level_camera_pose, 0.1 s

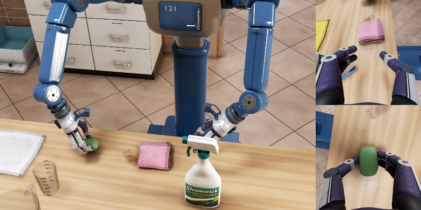R -290 1076 1051, 41 91 -6, 2 -8 -100, 42, tips 0 -31 145, 12 27 146, -12 30 146. L 75 1019 991, -71 70 3, 18 15 97, 53, tips 0 36 146, 12 -34 147, -12 -35 146. Camera 1113, -3 66 75, 100 5 0
R427769513541591494502492400042t500500500i500500500m500500500 L519755498429570503518515597053t500500500i500500500m500500500

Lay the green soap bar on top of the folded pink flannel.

R432759512541591494502492400027t500509498i500495499m500491498 Lm500500501
